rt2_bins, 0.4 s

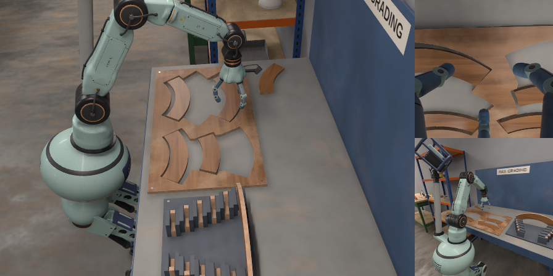R 458 61 109, 0 0 -100, -52 -85 0, 92, tips 0 -54 146, 47 27 147, -47 27 146. Base. Camera 349 -1344 1115, 0 76 -65, 100 -4 -5

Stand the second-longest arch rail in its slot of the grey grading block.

0 128 128 128 128 128 128 90 128 128 128 128 128 128 128 128 128 128 157 128
